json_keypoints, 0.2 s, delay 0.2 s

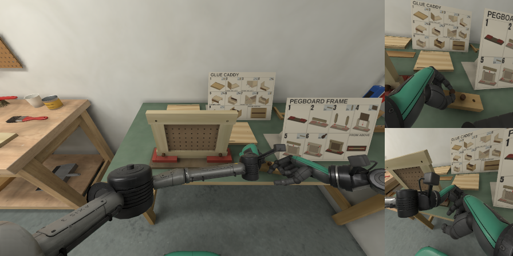R 336 -275 137, -10 75 -66, 99 5 -9, 13, tips 15 27 124, 15 67 125, 7 43 74, -10 40 66, -22 39 59. L 460 -301 69, 12 -69 -72, -99 -16 -1, 3, tips 15 -32 124, 17 -58 125, 7 -44 66, -10 -41 58, -21 -41 53. Base. Head 0 39. Camera 103 0 557, 75 0 -66, 0 -100 0
{"right": {"points": [347.7, -364.8, 215.8, 319.3, -276.0, 138.5, 352.1, -274.3, 135.4], "thumb": [15.0, 27.2, 124.1], "index": [14.9, 67.1, 125.3], "middle": [6.6, 43.4, 74.0], "ring": [-10.0, 40.4, 66.0], "little": [-21.6, 39.5, 59.2]}, "left": {"points": [446.2, -218.6, 155.1, 448.6, -303.1, 69.1, 471.6, -299.3, 69.2], "thumb": [15.3, -32.3, 123.8], "index": [16.6, -57.6, 125.4], "middle": [6.5, -43.6, 66.1], "ring": [-9.6, -41.0, 58.0], "little": [-21.4, -40.6, 53.1]}, "base": [0.0, 0.0, 0.000], "head": [0.002, 0.680]}

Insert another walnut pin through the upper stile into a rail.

{"right": {"points": [347.9, -364.7, 216.0, 319.4, -275.9, 138.6, 352.2, -274.2, 135.5], "thumb": [15.1, 27.0, 124.2], "index": [15.5, 66.3, 125.5], "middle": [6.5, 43.4, 74.1], "ring": [-10.0, 40.5, 65.5], "little": [-21.4, 39.6, 59.2]}, "left": {"points": [436.5, -207.3, 249.4, 448.1, -290.6, 163.1, 467.8, -287.6, 165.2], "thumb": [16.1, -40.1, 121.5], "index": [17.8, -49.0, 122.4], "middle": [6.5, -44.6, 62.8], "ring": [-10.1, -41.7, 56.6], "little": [-21.4, -41.3, 51.5]}, "base": [0.1, 0.2, 0.000], "head": [0.003, 0.680]}
